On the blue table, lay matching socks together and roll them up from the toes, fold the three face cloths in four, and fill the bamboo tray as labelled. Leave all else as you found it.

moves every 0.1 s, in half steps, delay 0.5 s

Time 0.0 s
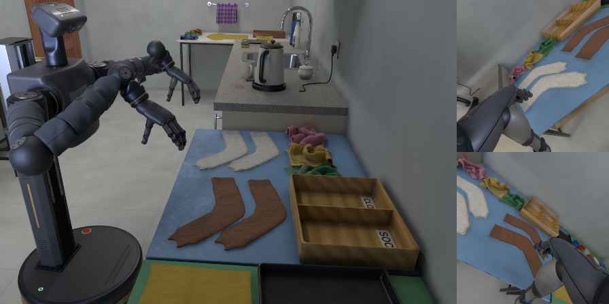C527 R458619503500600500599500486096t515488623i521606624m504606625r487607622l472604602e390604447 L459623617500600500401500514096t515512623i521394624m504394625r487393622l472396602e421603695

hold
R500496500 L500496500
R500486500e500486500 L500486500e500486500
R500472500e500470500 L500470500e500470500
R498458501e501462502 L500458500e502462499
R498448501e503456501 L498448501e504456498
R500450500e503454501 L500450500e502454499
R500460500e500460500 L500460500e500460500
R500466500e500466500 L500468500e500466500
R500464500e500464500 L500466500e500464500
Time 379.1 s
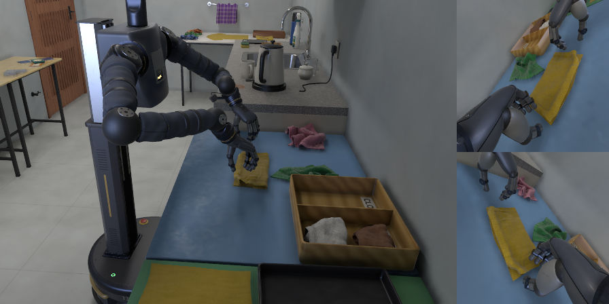C527 R518652530500600500586500552033t515523624i521571625m504571625r488572622l472574610e439590463 L523650594501600500422500562032t515476624i521429625m504430625r487429622l472427609e497615688

hold
R500500500t500502500i500497500m500497500r500497500l500497500 L499500503t500501500i500499500m500499500r500499500l500499500
R502500499502494499500t501504500i500498500m500499500 L503494510
R504502498502486499500t500502500i500498500m500498500 L503490519
R507502496502478499500t501505500i500498500m500499500 L506486529
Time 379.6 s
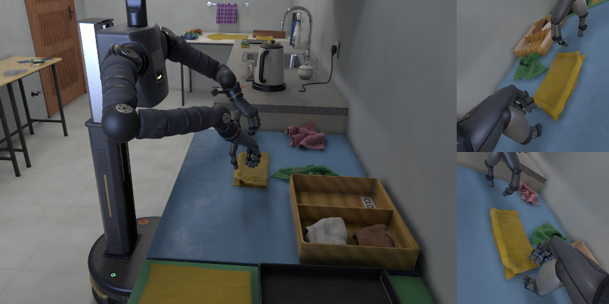C527 R518650529500600500583500555033t515523624i521571625m504571625r488572622l472574610e440589463 L523649595500600500422500562032t515476624i521429625m504430625r487429622l472427609e498612691

R508502498504470498500t501512497i500493499m500496499 L508482538
R510502497504468498500t500502500i500498500m500499500 L511480544
R510504497504468498500t499496501i500501500 L509480545499500503500
R510504497504468498500t499492502 L509482545
R510506497504468498500 L512482546t500502500i500499500m500499500r500499500l500498500
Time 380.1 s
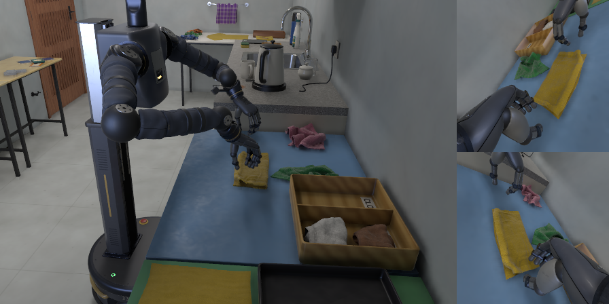C527 R520651529501600501576499565026t515527624i521568625m504569625r488569622l472571610e440589463 L524646600501600500422500562034t515477624i521429625m504429625r487428622l472427609e497610694

R510508497504468498500e520508508 L512482546
R511510499505468497500e525506510 L511482548l500499500
R512512501506470499500e527514513 L514480549
R513518503504470500500 L516480553
R513524507504468500500 L517482554
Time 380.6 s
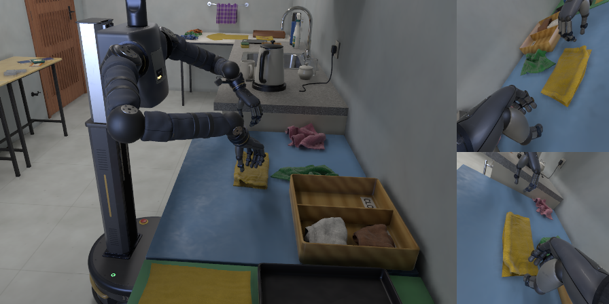C527 R522652528501600505553495585027t515526624i521568625m504568625r488569622l472571610e444591464 L527641613499600500422500562035t515478624i521428625m504428625r487428622l472426609e492604705

R511532508504468500500 L517484552
R507538505504474500500 L516488548
R504542503504480500500 L516490544
R503542501502488499500 L510494533
R502538499 L506496521
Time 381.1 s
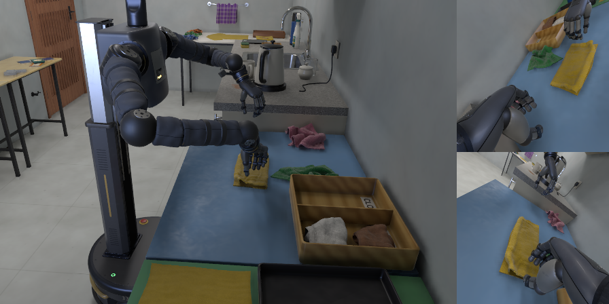C527 R526657529499599511526490596027t515525624i521568625m504568625r488569622l472571610e451595469 L531636627499600500422500562036t514479624i521428625m504428625r487427622l472425609e484596716

R500522500 L504500512
L502500504
R500500500
hold
Rm500501500
